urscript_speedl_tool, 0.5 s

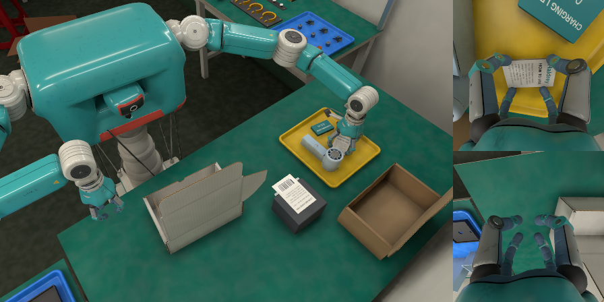R -317 800 390, 4 100 -4, 97 -5 -23, 31, tips 0 -22 123, 22 0 123, 0 22 123, -22 0 123. L 417 923 704, 0 100 0, -19 0 98, 73, tips 0 45 123, 43 0 123, 0 -42 123, -38 0 122. Base. Camera 941, 0 81 59, 100 0 0

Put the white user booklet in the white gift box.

speedl(in_tool([0.000, 0.000, 0.000, 0.00, 0.00, 0.00]), a=5) # right
rq_move(192) # right
set_thumb([0.000, 0.000, 0.000]) # right
set_index([0.000, 0.000, 0.000]) # right
set_middle([0.000, 0.000, 0.000]) # right
set_ring([0.000, 0.000, 0.000]) # right
speedl(in_tool([0.006, -0.001, -0.117, 0.00, 0.00, 0.00]), a=5) # left
rq_move(138) # left
set_thumb([0.000, 0.000, 0.000]) # left
set_index([0.000, 0.000, 0.000]) # left
set_middle([0.000, 0.000, 0.000]) # left
set_ring([0.000, 0.000, 0.000]) # left
set_base([0.000, 0.000, 0.000])
